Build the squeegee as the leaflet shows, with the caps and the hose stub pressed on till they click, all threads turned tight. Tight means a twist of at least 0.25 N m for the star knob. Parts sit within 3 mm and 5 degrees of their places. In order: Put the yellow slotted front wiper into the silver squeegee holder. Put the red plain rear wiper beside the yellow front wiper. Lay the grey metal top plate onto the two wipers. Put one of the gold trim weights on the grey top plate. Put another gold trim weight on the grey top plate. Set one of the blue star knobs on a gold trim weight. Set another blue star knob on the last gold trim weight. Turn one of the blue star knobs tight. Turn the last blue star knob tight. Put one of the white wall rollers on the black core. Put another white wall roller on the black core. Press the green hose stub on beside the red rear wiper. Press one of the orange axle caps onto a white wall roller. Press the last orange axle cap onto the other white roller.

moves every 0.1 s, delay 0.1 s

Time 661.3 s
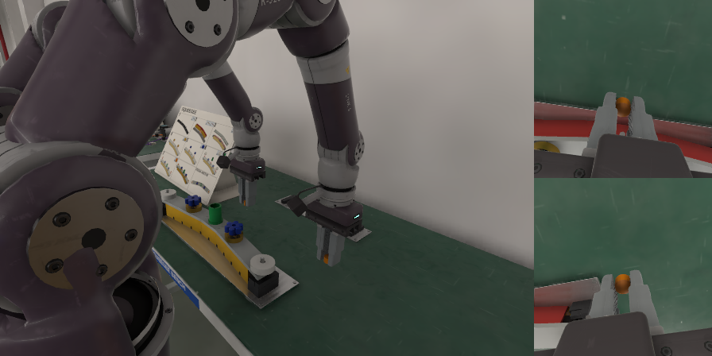C521 R526591375501600500566500425017e497477343 L481593444501600500565500424017e444483411

R454492500 L443493528
R457492500 L441493522
R460493500 L440493517
R466494500 L438493513
R474495499 L439493509500500501500
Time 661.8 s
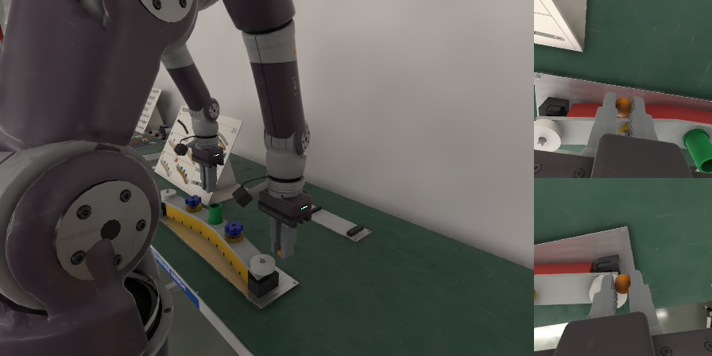C521 R505588376501600500566500425017e487471343 L454590456501600500565500424017e430478417

R483497500 L445494505
R489498500 L454494504
L467496502500500501500
L479497501
L490498500
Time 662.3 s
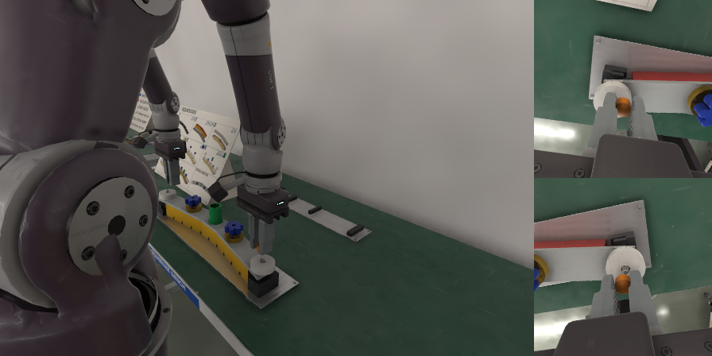C521 R497586376500600500566500425017e482469343 L428587459501600500565500424017e416474419

hold
hold
hold
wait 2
R500500498 L501499497
hold
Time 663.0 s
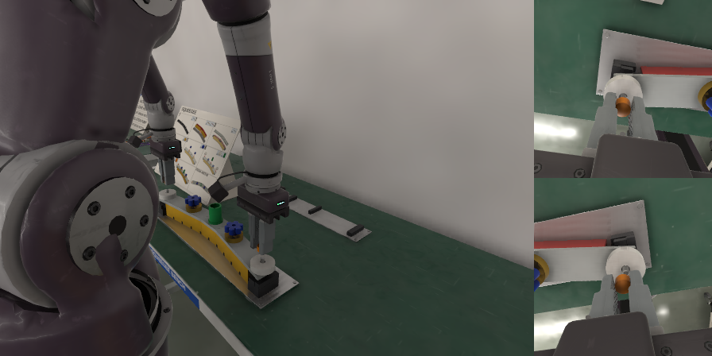C521 R497586376500600500566500425017e482469343 L425587460500600500565500424017e414473419

hold
hold
R501502498 L498502498
R502505497 L496505497
R502507497 L497507497
